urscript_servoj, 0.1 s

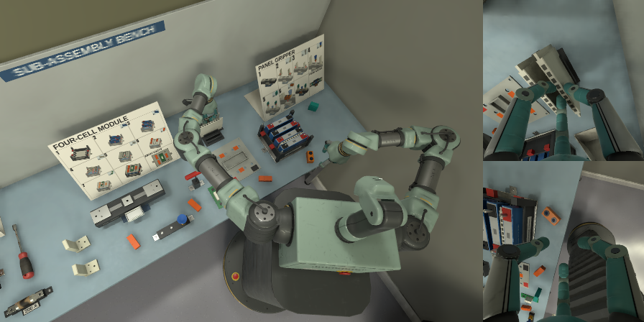R joints 94 33 -100 133 -134 97 53, 396 -102 171, 18 6 -98, -93 -30 -19, 52, tips 0 -34 147, 29 17 146, -29 17 146. L joints 72 47 -72 60 -136 106 12, 583 439 94, 0 0 -100, 82 57 0, 15, tips 0 9 148, 14 -12 148, -14 -12 149. Torso joints 452. Base. Camera -121 347 1218, 41 -7 -91, 6 -99 10
servoj([1.6388, 0.5826, -1.7425, 2.3126, -2.3305, 1.6908, 0.9335]) # right
rq_move(162) # right
set_thumb([0.000, -0.034, 0.147]) # right
set_index([0.029, 0.017, 0.146]) # right
set_middle([-0.029, 0.017, 0.146]) # right
servoj([1.2534, 0.8165, -1.2540, 1.0394, -2.3821, 1.8514, 0.2125]) # left
rq_move(229) # left
set_thumb([0.000, 0.009, 0.148]) # left
set_index([0.014, -0.012, 0.148]) # left
set_middle([-0.014, -0.012, 0.149]) # left
set_torso([0.452])
set_base([0.000, 0.000, 0.0000])

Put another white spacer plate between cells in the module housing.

set_thumb([0.000, -0.034, 0.146]) # right
rq_move(254) # left
set_thumb([0.000, -0.013, 0.133]) # left
set_index([0.006, 0.006, 0.141]) # left
set_middle([-0.008, 0.006, 0.142]) # left
